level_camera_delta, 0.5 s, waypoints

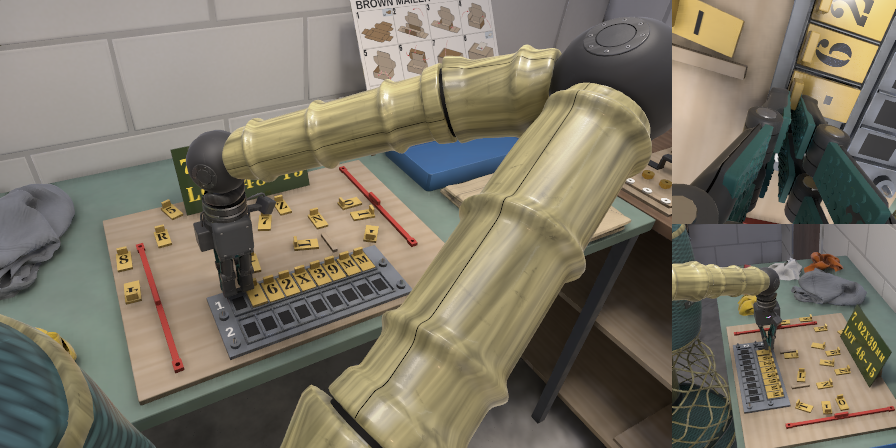R -154 581 591, 0 100 0, 44 0 -90, 5. Base. Camera 632, 1 61 79, 100 -2 0

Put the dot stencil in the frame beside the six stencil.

R500503500500500500515 B500500500
